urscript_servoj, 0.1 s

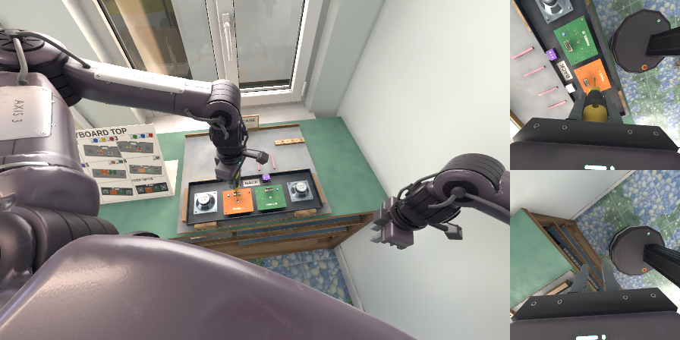R joints 87 57 -100 116 -78 -8 58, 403 -230 177, 0 1 -100, -100 0 0, 25. L joints 105 52 -115 120 -74 1 68, 398 207 208, 0 0 -100, -100 -3 0, 32. Torso joints 771. Base. Head 22 55. Camera 122 26 731, 53 21 -82, 37 -93 0
servoj([1.5128, 1.0034, -1.7508, 2.0274, -1.3693, -0.1317, 1.0132]) # right
rq_move(197) # right
servoj([1.8264, 0.9012, -2.0158, 2.1006, -1.2844, 0.0147, 1.1952]) # left
rq_move(182) # left
set_torso([0.771])
set_base([0.000, 0.000, 0.0000])
set_head([0.3820, 0.9604])

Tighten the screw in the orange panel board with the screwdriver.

servoj([1.8382, 0.8954, -2.0329, 2.1001, -1.2728, 0.0153, 1.6686]) # left
rq_move(254) # left
set_base([0.000, 0.000, 0.0002])
